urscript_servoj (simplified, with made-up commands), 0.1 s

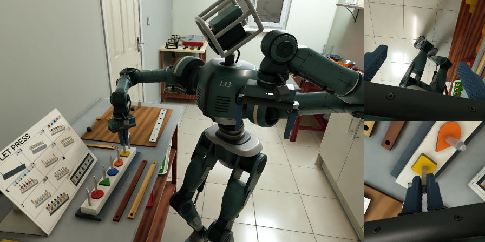R joints 70 62 -76 117 -100 91 -32, 398 -260 114, 0 0 -100, 100 -7 0, 9. L joints 157 66 -120 104 -57 115 -111, 336 351 424, 0 0 -100, 50 -86 0, 110. Torso joints 395. Base. Camera 874 621 740, -61 -64 -47, -74 68 3
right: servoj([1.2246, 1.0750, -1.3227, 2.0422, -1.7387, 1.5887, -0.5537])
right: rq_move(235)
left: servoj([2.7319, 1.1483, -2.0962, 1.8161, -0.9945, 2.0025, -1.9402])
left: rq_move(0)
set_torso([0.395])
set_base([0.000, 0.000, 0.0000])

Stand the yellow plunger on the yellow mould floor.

right: servoj([1.2239, 1.0750, -1.3225, 2.0455, -1.7391, 1.5891, -0.5505])
right: rq_move(200)
set_base([0.000, 0.000, -0.0001])
